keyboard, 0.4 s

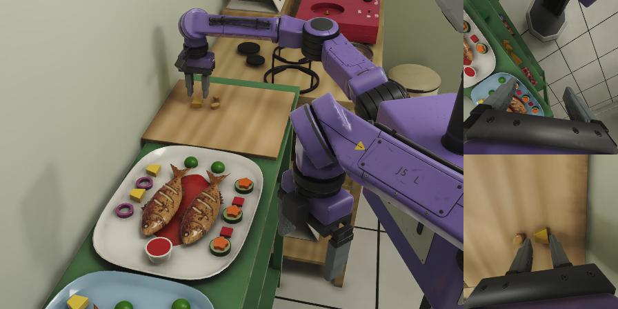R -101 785 1330, 0 100 0, -97 0 24, 35. L 113 578 532, 0 100 0, 56 0 -83, 94. Base. Camera 844, 0 61 79, 100 0 0

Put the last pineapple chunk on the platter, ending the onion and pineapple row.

R> a1 f22 s1 e1 z3
